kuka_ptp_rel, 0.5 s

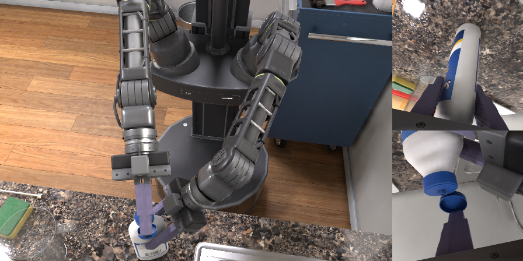R joints -30 36 -22 76 -5 12 -2, 797 -53 241, 85 22 -47, -25 97 1, 0. L joints -13 61 -1 42 21 54 -62, 754 -70 110, 32 -64 -70, 88 47 -1, 46. Torso joints 538. Camera 1076 83 921, -61 -9 -79, -15 99 0

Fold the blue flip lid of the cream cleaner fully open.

R: PTP_REL {A1 -1.40, A2 -2.13, A3 -1.02, A4 1.54, A5 -0.56, A6 0.64, A7 0.30}
R: GRIP(40.0)
L: PTP_REL {A1 0.07, A2 0.03, A3 0.07, A4 -0.13, A5 0.10, A6 0.31, A7 0.19}
L: GRIP(85.5)
